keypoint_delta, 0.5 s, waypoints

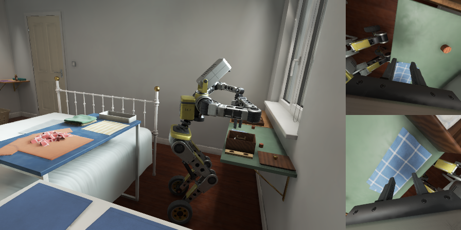R 535 448 1437, -1 100 -1, -86 -1 -51, 46. L 596 403 1673, -7 98 -19, 94 0 -33, 37. Base. Camera 1287, 1 26 97, 100 -6 0

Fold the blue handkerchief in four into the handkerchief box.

R522505517481500540521501466 L501500500500500501500500501 B500500500
